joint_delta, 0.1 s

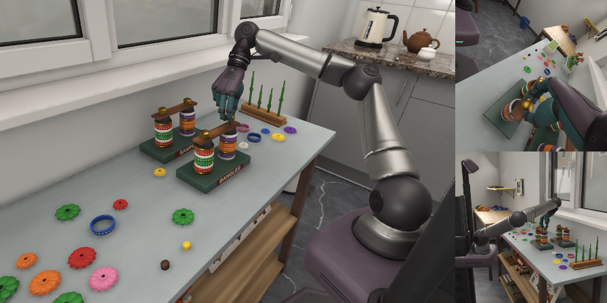R joints 31 63 93 65 -29 97 -78, 526 139 171, 0 0 -100, -54 84 0, 21, tips 15 29 124, 24 66 125, 7 64 125, -10 42 56, -22 42 51. Torso joints 467. Base. Camera -120 596 536, 69 -49 -53, -54 -84 8

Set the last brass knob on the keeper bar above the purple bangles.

R500500500500500501500485t501507498i500496499m500497499r500500500l500500500
